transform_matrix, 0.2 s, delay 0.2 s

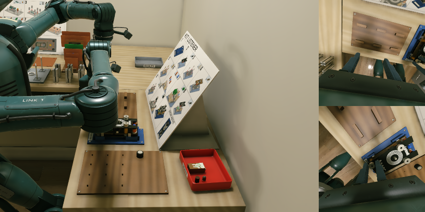R 342 82 64, 0 0 -100, 92 -38 0, 21. L 347 285 131, 0 0 -100, -2 -100 0, 68. Base. Camera 409 -849 584, 12 88 -46, 99 -9 7
right matrix: 0.381 0.925 -0.003 0.342 0.925 -0.381 -0.001 0.082 -0.002 -0.002 -1.000 0.064; gripper: 0.021
left matrix: 1.000 -0.015 -0.001 0.347 -0.015 -1.000 0.001 0.285 -0.001 -0.001 -1.000 0.131; gripper: 0.068
base: 0.000 0.000 0.000

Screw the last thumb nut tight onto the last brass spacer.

right matrix: 0.275 0.962 -0.005 0.343 0.962 -0.275 -0.002 0.082 -0.003 -0.005 -1.000 0.065
